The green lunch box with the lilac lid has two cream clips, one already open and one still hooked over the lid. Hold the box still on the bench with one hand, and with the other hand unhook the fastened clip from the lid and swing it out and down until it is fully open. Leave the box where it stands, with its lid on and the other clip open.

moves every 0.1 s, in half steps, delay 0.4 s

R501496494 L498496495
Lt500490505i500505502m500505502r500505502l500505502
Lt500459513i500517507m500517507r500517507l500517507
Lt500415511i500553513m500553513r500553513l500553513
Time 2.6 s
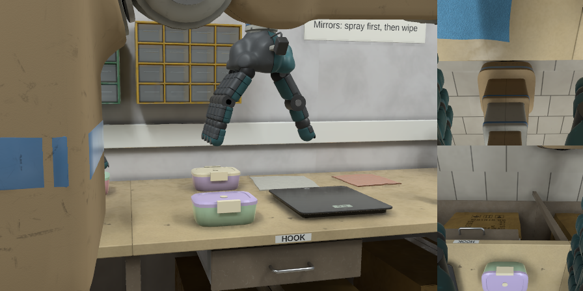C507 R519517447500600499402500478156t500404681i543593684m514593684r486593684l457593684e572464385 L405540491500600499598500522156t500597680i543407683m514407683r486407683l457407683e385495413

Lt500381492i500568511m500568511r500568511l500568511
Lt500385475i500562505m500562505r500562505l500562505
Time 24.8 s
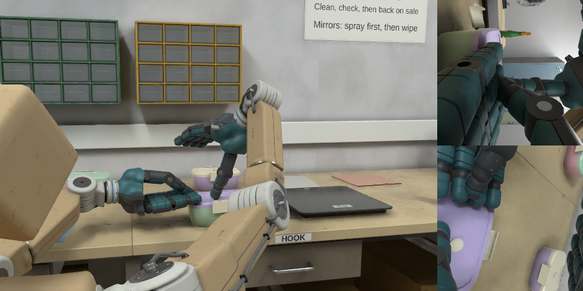C507 R489550539443571540457432560156t500409683i543593684m514593684r486593684l457593684e520556450 L475565529593503535503400500000t500490681i543481696m514481696r486481696l457481696e388582429

Rt500486493 Lm500505499r500509499l500506499
Rt500485492 Lr500510498
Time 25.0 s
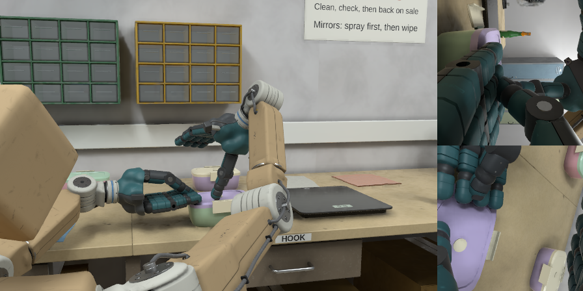C507 R489550538443571541458432560156t500410683i543593684m514593684r486593684l457593684e521557450 L475565529593503535503400500000t500489681i543480696m514480696r486480696l457480696e388582429

Rt500484492 Lr500512498l500505499
R506506492t500483491 Lm500504499
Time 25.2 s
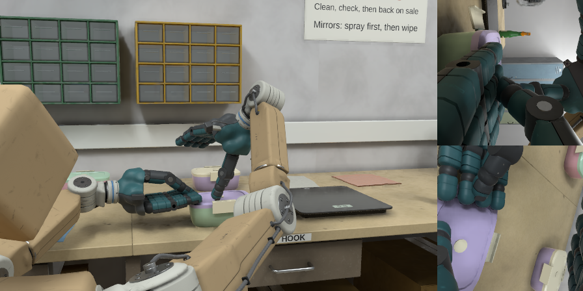C507 R490550537442571541458432560156t500410683i543593684m514593684r486593684l457593684e523558449 L475565529593503535503400500000t500489681i543480696m514480696r486480696l457480696e388582429

R507506488t500483491 Lr500514497l500506499
R509506484t500483491 Lm500503500r500513497
R507506483t500484491 Lr500515497l500507499
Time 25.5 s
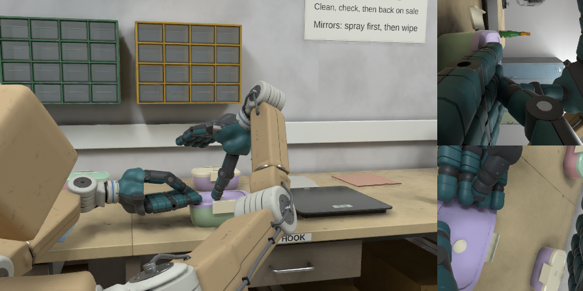C507 R489550537442570541458431560156t500409683i543593684m514593684r486593684l457593684e523559449 L475565529593502535502400501000t500489681i543480696m514480696r486481696l457480696e388582429

R506506485 L494542499r500513497l500508498
R504506486 Lm500507499r500512498
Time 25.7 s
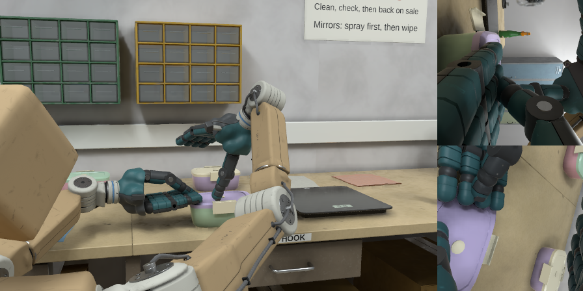C507 R490550537442570541459431560156t500407682i543593684m514593684r486593684l457593684e523559449 L475565529594502535502400501000t500489681i543480696m514480696r486480696l457480696e389582429

R503508488 Lm500505499r500508499
R501506492t500492495 Lm500506499r500505499l500509498
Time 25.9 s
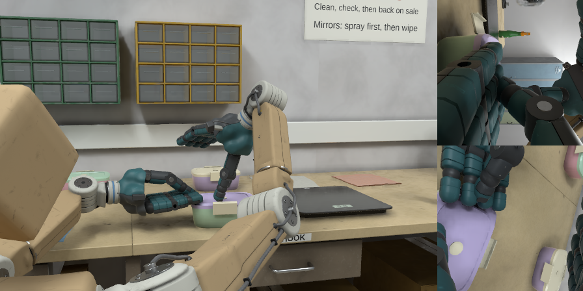C507 R491550535442571541459432560156t500404680i543593684m514593684r486593684l457593684e524559448 L476565529593502535502400501000t500489681i543480696m514480696r486481696l457481696e389582429

Rt500497498
Rt500500499 Lr500505499l500510498
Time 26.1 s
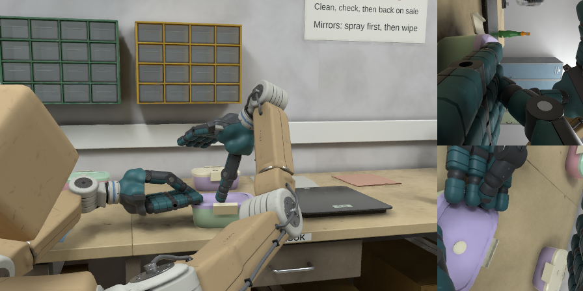C507 R491550534442571540458432560156t500399678i543593684m514593684r486593684l457593684e526560448 L476565529594502535502400501000t500490681i543481697m514480697r486481696l457481696e389582429

Rt500503502 Ll500511497
R502500496t500505503 Ll500512497
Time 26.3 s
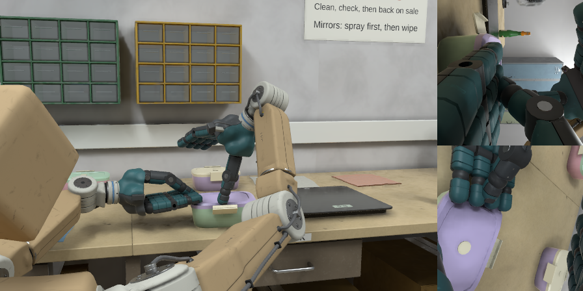C507 R491551533442571540458432560156t500394675i543593684m514593684r486593684l457593684e527561447 L475565529594502535502400501000t500490681i543480697m514480697r486481697l457481697e388582429

R508500491t500506504 Lm500505499
R513502486t500507504 Lm500506499l500513497
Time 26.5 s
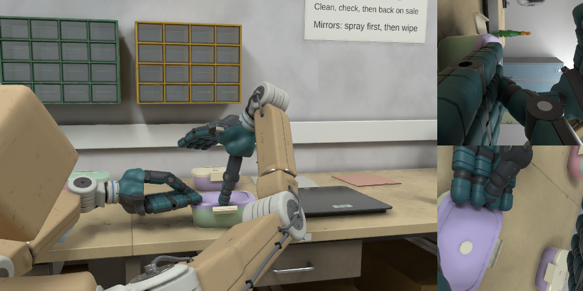C507 R491551533442571540458432560156t500393675i543593684m514593684r486593684l457593684e527561447 L475565529594503535502400502000t500490681i543480697m514480697r486480697l457481697e388582429

R511504485t500507504 Ll500514496
R503508484t500506503 Ll500515496
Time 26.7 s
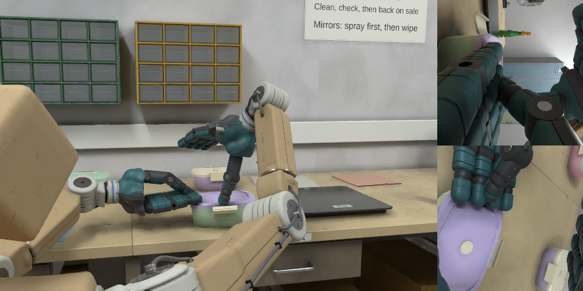C507 R491551533442571540458432561156t500394675i543593684m514593684r486593684l457593684e527561447 L475565529594503535502400502000t500490681i543480697m514480697r486480697l457481697e388582429

R501514483t500505502 Ll500516496
R501516483t500504502
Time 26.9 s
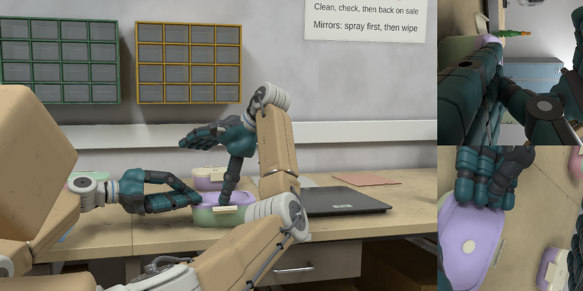C507 R493551532442571540458432560156t500398677i543593684m514593684r486593684l457593684e528561447 L475565529594503535502400502000t500490681i543481697m514480697r486481697l457481696e388582429

R501518487 Ll500519494
R499518491t500501500
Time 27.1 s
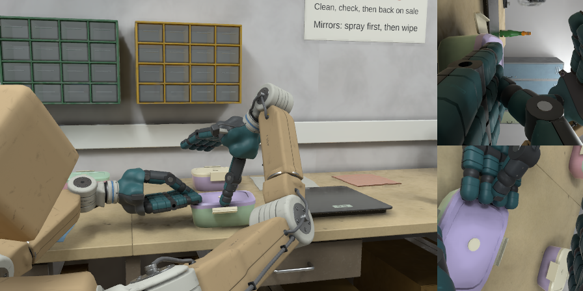C507 R494552530442571540458432560156t500401679i543593684m514593684r486593684l457593684e530562445 L475565529594503535503400502000t500490681i543481697m514480697r486481696l457481696e388582429

R500514496 Ll500518495
R499510497t500499499 Lm500507499r500506499l500519494
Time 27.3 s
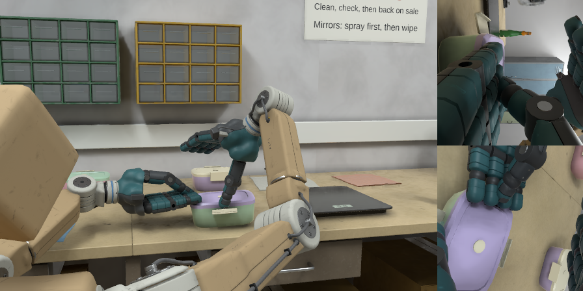C507 R494554528442571541458432560156t500405681i543593684m514593684r486593684l457593684e534565443 L475565529594503535503400502000t500490681i543481696m514481697r486481696l457481696e388582429

Lm500501500r500501500l500520494
Rt500496498
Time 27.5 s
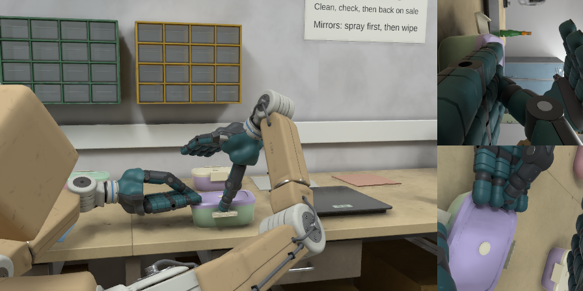C507 R494556528442571541458432560156t500406681i543593684m514593684r486593684l457593684e535566442 L475565529594503535503400502000t500490681i543481696m514481696r486481696l457481696e388582429

Rt500495498 L496542500l500521493
Rt500494498 Lm500507499r500507499l500522493
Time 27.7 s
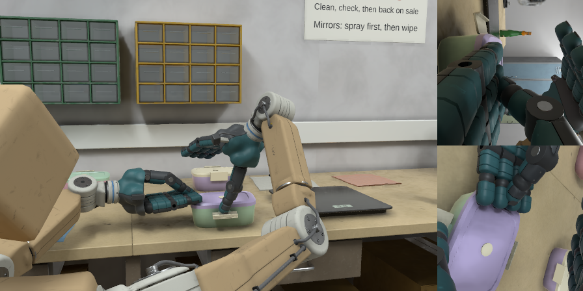C507 R494557527443571540458432560156t500408682i543593684m514593684r486593684l457593684e536567442 L475565529594503535503400502000t500490681i543481696m514481696r486481696l457481696e388582429

Rt500494497 Lm500501500r500501500
Rt500493497 Lr500502500l500523493
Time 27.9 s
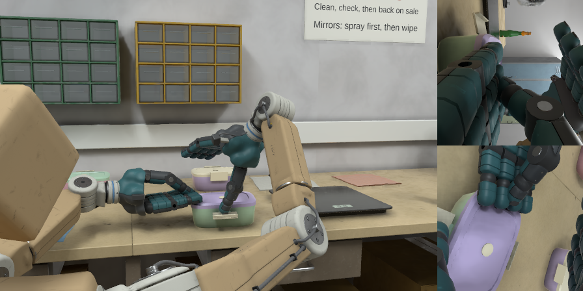C507 R494557527443572540458433561156t500408682i543593684m514593684r486593684l457593684e535567442 L475565529594503535502400501000t500490681i543481696m514481696r486481696l457481696e388582429

R498502499t500493496 L496538500r500501500l500523492
R498496499t500492496 L496528500
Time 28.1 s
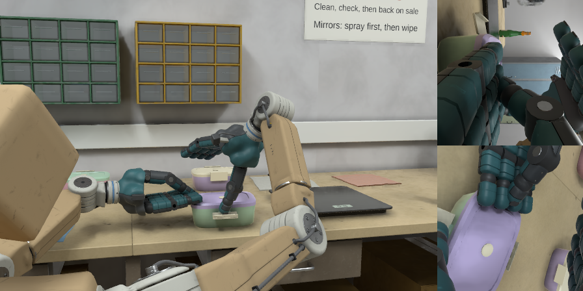C507 R494557527443572540457433561156t500407682i543593684m514593684r486593684l457593684e535567442 L475565529594503535502400501000t500490681i543481696m514481696r486481696l457481696e388582429

R500492500t500492496 L496520500
R499488502t500492496 L496512500r500501500l500524492
R500488504 L494508498
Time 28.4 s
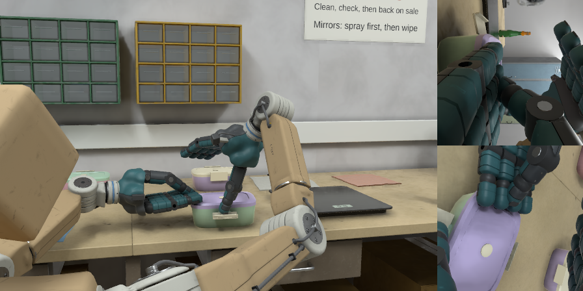C507 R494557527443572540457433560156t500407682i543593684m514593684r486593684l457593684e535567442 L475565529594503535502400502000t500490681i543481696m514481696r486481696l457481696e388582429

R496490509t500496498 L493508497l500525492
R497494512t500501501 L492508499r500508499l500526492
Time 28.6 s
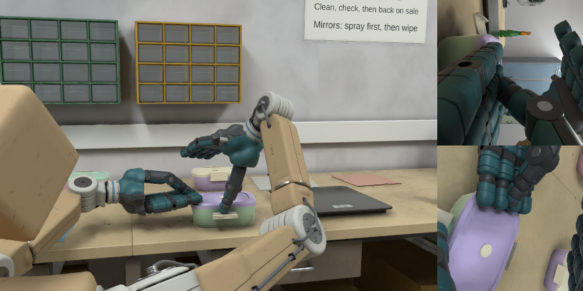C507 R494557527443572540458432560156t500406681i543593684m514593684r486593684l457593684e535567442 L476565529594503535503400502000t500490681i543481696m514480697r486481696l457481696e388581429

R497496512t500504502 L492508499m500508499l500527491
R499498513 L493508501
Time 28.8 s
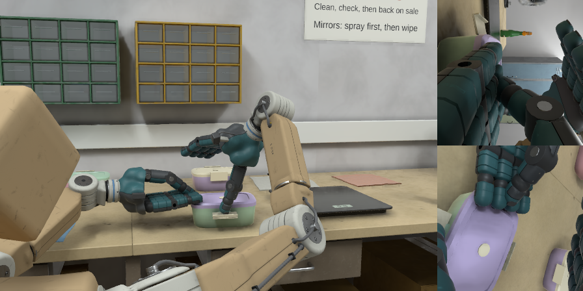C507 R494556528442571540458432560156t500402680i543593684m514593684r486593684l457593684e535566443 L476565530594504535503400503000t500489681i543480697m514480697r486480697l457480697e388581429

R500498511t500505502 L492508499l500528491
R498498506 L493508497
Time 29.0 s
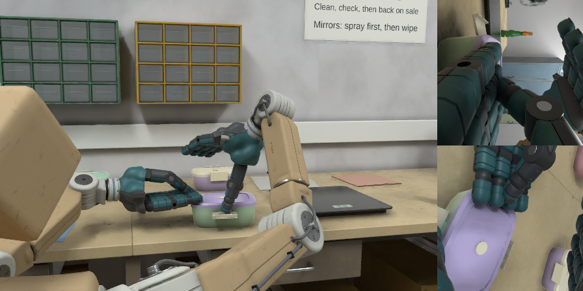C507 R494556529442571540458432560156t500399678i543593684m514593684r486593684l457593684e533565443 L476565530594505535504400503000t500489680i543479697m514479697r486479697l457479697e388581429

R497498501t500504502 Ll500529491
R497494497 L494502493
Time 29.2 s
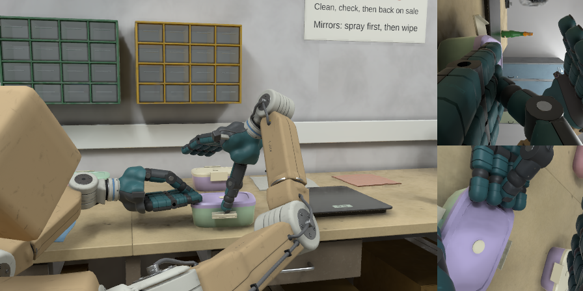C507 R494556531442571540458432560156t500400679i543593684m514593684r486593684l457593684e531564445 L475565531594505535504400502000t500489680i543479697m514479697r486479697l457479697e388579430

R499486491 L493486491
R502470486 L486468487r500508499
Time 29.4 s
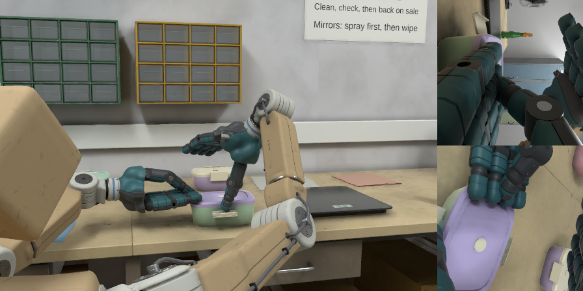C507 R494555533442571540458432560156t500402679i543593684m514593684r486593684l457593684e530564445 L475565531593505535504400502000t500489680i543479697m514479697r486479697l457479697e388578430

R501448483 L466450479m500507499r500507499l500521495
R502428481t500499500 L446444468l500511498
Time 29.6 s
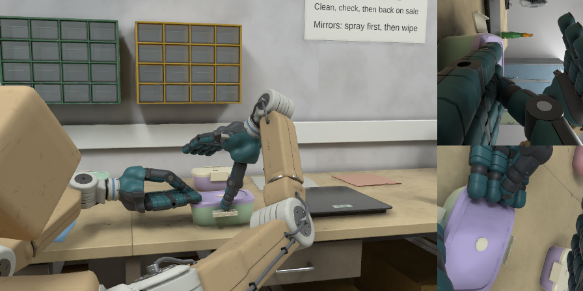C507 R494555533442571540458432560156t500403680i543593684m514593684r486593684l457593684e530563445 L475565532593505535504400502000t500489680i543479697m514479697r486479697l457479697e388578430

R500416478 L432446465m500507499r500507499l500508498
R502418475 L432452467m500506499r500506499
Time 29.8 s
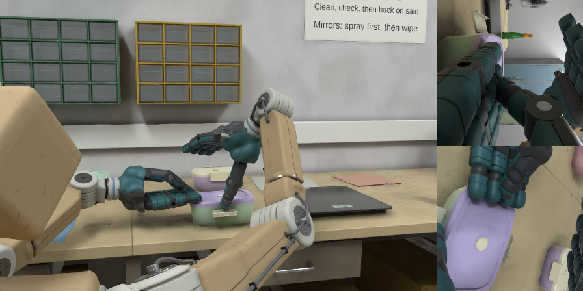C507 R494555533442571540458432560156t500404681i543593684m514593684r486593684l457593684e530563445 L475564532593505535505400503000t500488680i543479697m514478697r486478697l457479697e388577430

R504432471 L443464471r500506499l500509498
R502452475 L459478478
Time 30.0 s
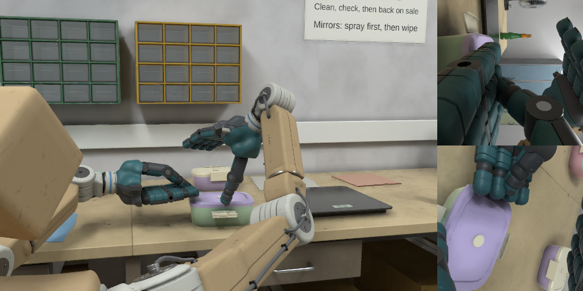C507 R495550532442571540458432560156t500405681i543593684m514593684r486593684l457593684e529560446 L472559531593505536505400502000t500488680i543478697m514478697r486478697l457478697e386578430

R502476486 L481488488m500507499
hold
